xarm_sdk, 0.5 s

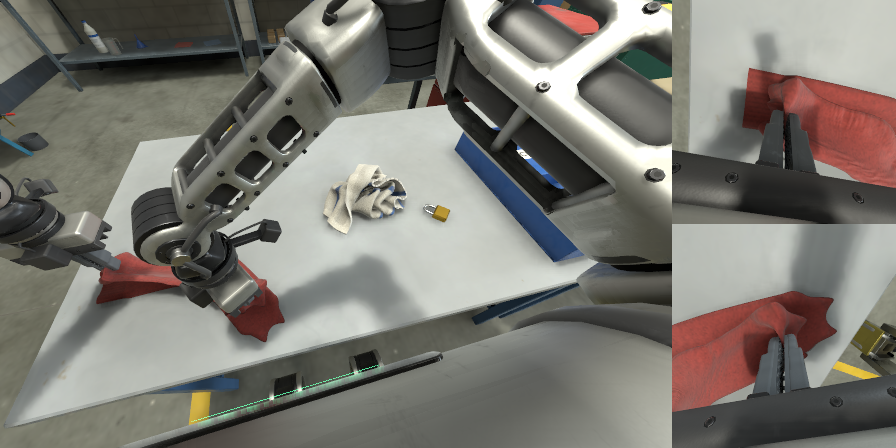R 274 106 63, 0 0 -100, -83 -56 0, 4. L 399 358 62, 2 0 -100, 3 -100 0, 4. Base. Head -14 54. Camera 110 -18 453, 57 -14 -81, -24 -97 0
right.set_servo_cartesian([273.7, 106.4, 63.3, -179.9, -0.1, -56.0])
right.set_gripper_position(29)
left.set_servo_cartesian([399.3, 358.0, 61.9, 179.9, -1.1, 1.5])
left.set_gripper_position(33)
base.move(0.0, 0.0, 0.0)
head.move(-14.1, 54.0)

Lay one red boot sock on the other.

right.set_servo_cartesian([266.0, 104.5, 18.8, -179.6, 0.1, -55.8])
right.set_gripper_position(122)
left.set_servo_cartesian([391.6, 360.2, 18.0, 179.4, -0.1, 1.6])
left.set_gripper_position(118)
